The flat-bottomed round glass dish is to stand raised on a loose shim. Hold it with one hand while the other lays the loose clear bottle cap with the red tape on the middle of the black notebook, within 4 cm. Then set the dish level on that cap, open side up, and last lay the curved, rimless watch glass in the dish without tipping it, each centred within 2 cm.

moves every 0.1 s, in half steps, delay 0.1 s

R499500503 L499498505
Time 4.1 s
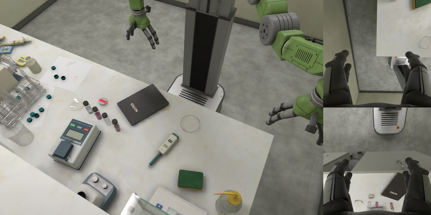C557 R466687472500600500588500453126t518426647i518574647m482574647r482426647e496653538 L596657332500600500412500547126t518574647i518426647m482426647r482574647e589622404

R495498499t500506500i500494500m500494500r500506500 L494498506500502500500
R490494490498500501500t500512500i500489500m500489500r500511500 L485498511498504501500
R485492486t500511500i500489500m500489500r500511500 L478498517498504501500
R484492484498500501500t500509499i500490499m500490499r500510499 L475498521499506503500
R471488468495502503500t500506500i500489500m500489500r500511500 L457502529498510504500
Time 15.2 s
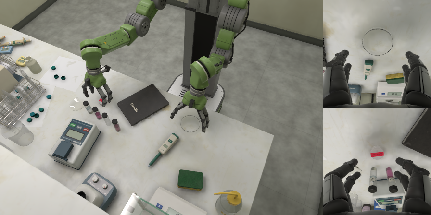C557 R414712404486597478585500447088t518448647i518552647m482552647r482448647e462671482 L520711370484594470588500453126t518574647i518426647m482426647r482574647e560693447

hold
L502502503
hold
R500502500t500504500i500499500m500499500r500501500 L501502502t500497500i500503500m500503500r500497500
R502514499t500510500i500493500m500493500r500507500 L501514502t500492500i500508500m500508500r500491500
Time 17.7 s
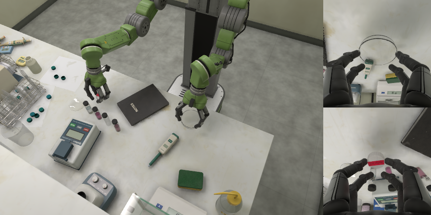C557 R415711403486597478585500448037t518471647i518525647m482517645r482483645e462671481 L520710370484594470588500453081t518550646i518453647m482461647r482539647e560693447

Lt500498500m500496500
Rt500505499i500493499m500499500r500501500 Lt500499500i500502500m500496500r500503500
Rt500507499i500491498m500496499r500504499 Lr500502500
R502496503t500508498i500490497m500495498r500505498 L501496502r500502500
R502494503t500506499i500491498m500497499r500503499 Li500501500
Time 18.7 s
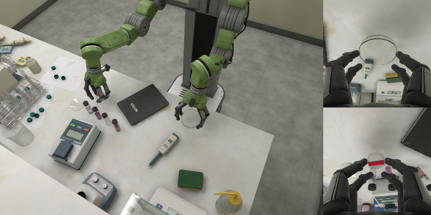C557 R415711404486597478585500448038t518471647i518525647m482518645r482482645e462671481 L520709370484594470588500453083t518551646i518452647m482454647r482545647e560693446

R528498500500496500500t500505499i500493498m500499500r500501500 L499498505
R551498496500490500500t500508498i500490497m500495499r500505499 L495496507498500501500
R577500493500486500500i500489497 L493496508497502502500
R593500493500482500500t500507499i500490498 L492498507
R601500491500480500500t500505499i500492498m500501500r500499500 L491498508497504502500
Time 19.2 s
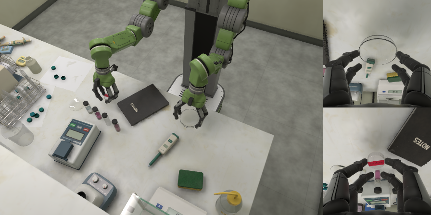C557 R427711402488597477589500455037t518472647i518524647m482515645r482485645e467673482 L518709371483593469588500452083t518551646i518452647m482454647r482546647e560693447

R602500490500480500500t500504499i500494498m500503500r500497500 L488498511497504502500
R603500492502480499500i500495499m500504501r500496501 L486496512497504502500
R602500493502480499500t500503499 L487496510497504502500
R599500492499480498500t500504499i500494499 L487498510497502502500
R586510493499482498500t500506499i500492498m500499500r500501500 L490498510497502502500
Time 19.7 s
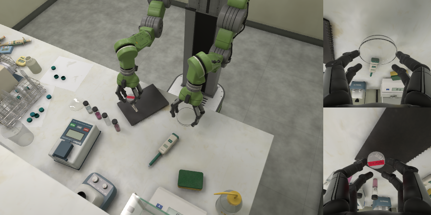C557 R455711399492597475596501472038t518471647i518525647m482518646r482482646e479677485 L515709373480592467586500449083t518551646i518452647m482454647r482546647e559694449

R560526496500488500500i500491498m500497499r500503499 L493496508
R532534500 L494498506498502501500
R512528500t500505499i500493498m500499500r500501500 L493498504
R503516501499500498500t500504499i500494499m500502501r500498501 L496498505
R499506503t500503499i500495499m500503501r500497501
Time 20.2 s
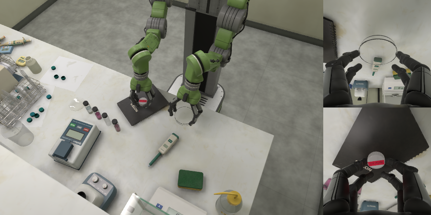C557 R467718398494597475598501479037t518472647i518525647m482516645r482484645e485681486 L513709374479591465585500448083t518551646i518452647m482454647r482546647e559695451

Ri500496499
Rm500503500r500497500
Ri500495499m500501500r500499500
Rt500502500i500497499 L499498503
Rt500501500i500499500m500499500r500501500 L496498505
Rt500499500i500501500m500499500r500501500 L492498507
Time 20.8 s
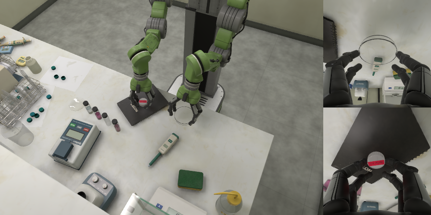C557 R467718398494597475598500479038t518471647i518525647m482519646r482481646e484681487 L513709375479591465585500448083t518551646i518452647m482454647r482546647e559695451

Rt500498500i500502500m500501500r500499500 L492498507
Rt500497500i500502500m500503500r500497500 L492498507
R501496502t500497500i500503500m500504500r500496500 L492498507
R501486502t500493500i500509500m500513501r500487501 L492498507
R501470502t500488500i500513500m500518501r500482501 L492498507
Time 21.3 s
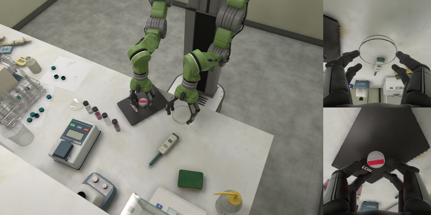C557 R466718398495597475598500479045t518468647i518528647m482522646r482478646e484681486 L510709376479591465585500448083t518551646i518452647m482454647r482546647e558695451

R499450503t500484500i500516500m500522501r500478501 L492498507
R501426502t500483500i500517499m500521500r500479500 L492498507
R492416502500502500500t500482500i500518499m500520500r500480500 L489496509498502501500
R479424503500508500500t500482499i500519499m500519499r500481499 L480492514498504501500
R457446506498516501500t500485500i500519499m500519499r500481499 L464492523500508500500
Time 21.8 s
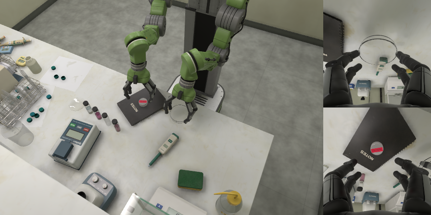C557 R465701398494596474598500478093t518443647i518552647m482552647r482448647e484675483 L507708377479591465585500447083t518551646i518452647m482454647r482546647e557695452

R431474507499526503500t500486500i500516500m500516500r500484500 L441494534500516500500
R412494507498532504500t500493500i500510500m500510500r500490500 L424496544500520500500
R404500506496536505500t500498500 L415498548500522500500
R407500507495536503500r500499500 L413500549500524500500
R408500509498536504500t500501500 L413500549500524500500
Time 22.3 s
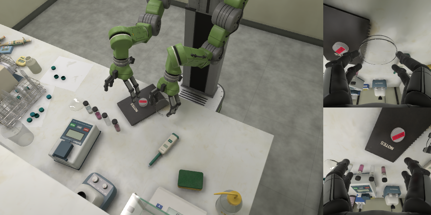C557 R444696399485596475588501453126t518428647i518571647m482571647r482429647e477671481 L489708387474591469575499434083t518551646i518452647m482454647r482546647e550693453

R408498509498536504500 L413498549501524502500
R409498506496536505500 L417498548501524502500
R409498506496534505500 L430506542501520502500
R409500506496534505500 L451520530499512503500
R410498508496534505500 L473528518499506503500
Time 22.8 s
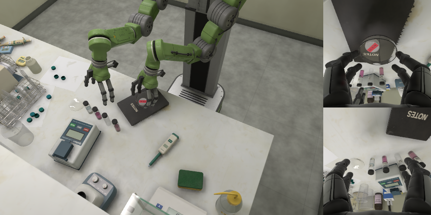C557 R418696401475594479568502426126t518429647i518571647m482571647r482429647e467668478 L466709399468592475561500421083t518551646i518452647m482454647r482546647e541689455

R410498508496536505500 L491524508
R411498505496536505500 L501514502
R411498505496536505500 L505506501
R415500505496534505500 L505500501500500500500
R425504506496532505500
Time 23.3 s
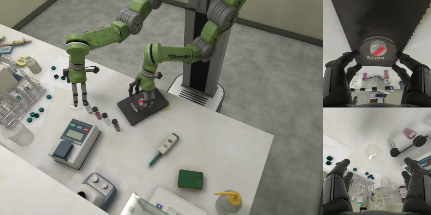C557 R392697402466593486539501408126t518429647i518571647m482571647r482429647e456661473 L464714401467591476559500419083t518551646i518452647m482454647r482546647e541690457

R443522505496524505500 L503498501
R467554503498512504500
R489568501
R500556500
R505534501
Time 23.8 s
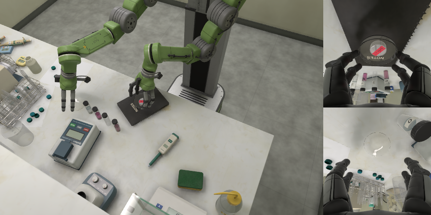C557 R380708403463592490525500403126t518429647i518571647m482571647r482429647e449656471 L464714401467591476559500419083t518551646i518452647m482454647r482546647e541690457

R505512501
hold
R505498501
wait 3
R505496501
hold
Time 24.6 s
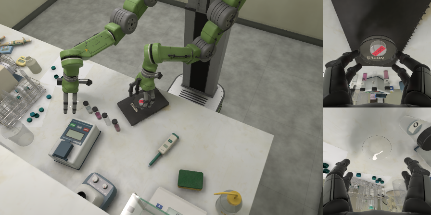C557 R380712402462592490526500403126t518429647i518571647m482571647r482429647e450658472 L464714401467591476559500419083t518551646i518452647m482454647r482546647e541690457

hold
hold
R505510501t500505500i500495500m500495500r500505500 Li500501500
R506524503t500510500i500490500m500490500r500510500 Lt500499500i500501500
R505532504t500511500i500489500m500489500r500511500 Lt500501500i500499500m500499500r500501500
R504532502t500509500i500489500m500489500r500511500 Lt500502500i500498500m500498500r500502500
